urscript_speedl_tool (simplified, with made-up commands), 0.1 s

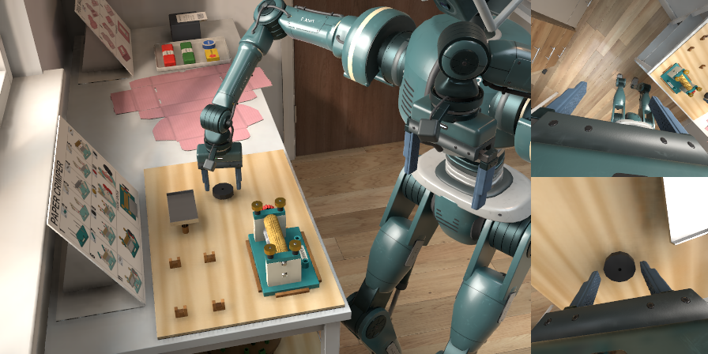R -152 1021 1392, 0 100 8, -100 0 -3, 71. L 239 587 789, 0 100 0, -66 0 75, 110. Base. Camera 1065, -2 58 81, 100 4 0

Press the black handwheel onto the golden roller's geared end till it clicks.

right: speedl(in_tool([0.003, 0.003, 0.050, 0.00, 0.00, 0.00]), a=5)
right: rq_move(91)
left: speedl(in_tool([0.000, 0.000, 0.000, 0.00, 0.00, 0.00]), a=5)
left: rq_move(0)
set_base([0.000, 0.000, 0.00])
